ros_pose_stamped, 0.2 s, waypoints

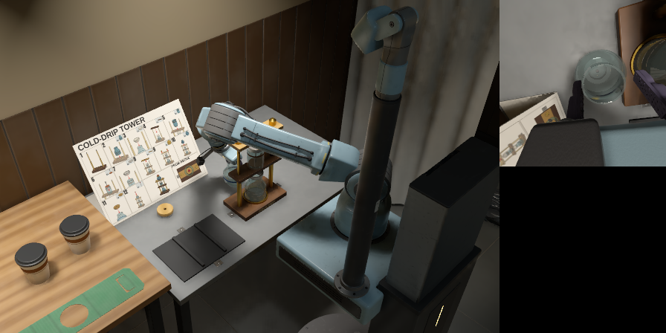R 637 -6 98, -1 -36 -93, -100 2 0, 68. Base. Camera -513 946 1285, 57 -52 -63, -67 -74 0
pose: {position: {x: 0.6366, y: -0.0061, z: 0.0977}, orientation: {x: 0.689, y: -0.702, z: 0.128, w: 0.129}}
gripper: {position: 0.0678}
base: {forward: 0.0000, left: 0.0000, turn_left: 0.000}

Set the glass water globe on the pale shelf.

pose: {position: {x: 0.6366, y: -0.0058, z: 0.0980}, orientation: {x: 0.688, y: -0.702, z: 0.128, w: 0.129}}
gripper: {position: 0.0278}
base: {forward: 0.0000, left: 0.0001, turn_left: 0.000}
